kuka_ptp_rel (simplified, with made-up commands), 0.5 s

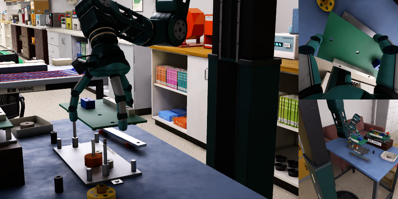R joints -23 9 101 37 -93 118, 394 207 971, 0 1 -100, 5 -100 -1, 137, tips 0 -77 154, 67 39 153, -65 38 153. Torso joints 843. Base. Camera 681 1061 1202, -40 -89 -21, -91 41 -1

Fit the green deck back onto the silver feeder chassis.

PTP_REL {A1 2.26, A2 0.31, A3 -4.73, A4 0.53, A5 2.18, A6 -4.40}
GRIP(121.8)
SET_index({index_x -1.0, index_y 1.0, index_z 0.0})
SET_middle({middle_x 1.0, middle_y 0.0, middle_z 0.0})
